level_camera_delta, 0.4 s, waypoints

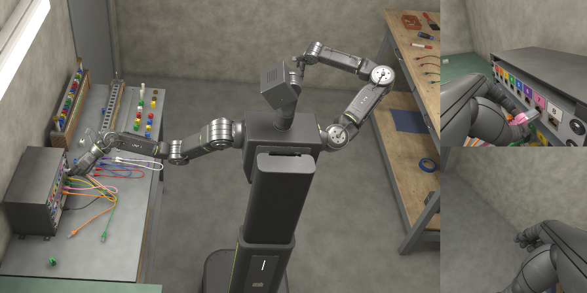R 465 1234 1715, 0 100 0, -2 0 100, 81, tips 13 -10 103, 18 89 104, 3 90 105, -11 90 102, -24 88 86. L -476 1425 1219, -67 74 -2, 19 20 96, 4, tips 13 -26 105, 13 -49 105, 6 -37 56, -8 -35 50, -18 -34 45. Base. Camera 1588, 6 71 70, 100 -8 0

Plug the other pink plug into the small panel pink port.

R500500500500500500500 L496500500503501500496t501494498i500506498m500500500l500500500 B500500500
